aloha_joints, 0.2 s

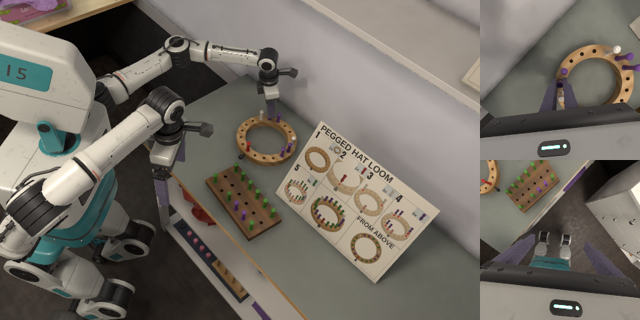R joints 149 10 -112 77 -32 98 -120, 372 -25 316, 0 0 -100, 0 -100 0, 128. L joints 103 56 -102 57 93 -84 18, 577 522 62, 16 6 -98, 31 -95 -1, 14. Torso joints 212. Base. Camera 590 -592 1178, -6 61 -79, 98 19 8
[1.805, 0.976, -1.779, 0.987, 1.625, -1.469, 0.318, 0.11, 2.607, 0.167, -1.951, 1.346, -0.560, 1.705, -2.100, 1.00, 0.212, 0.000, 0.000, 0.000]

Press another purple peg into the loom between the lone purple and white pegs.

[1.802, 0.976, -1.778, 0.989, 1.624, -1.466, 0.320, 0.00, 2.607, 0.168, -1.951, 1.348, -0.560, 1.704, -2.099, 1.00, 0.212, 0.000, 0.000, 0.000]
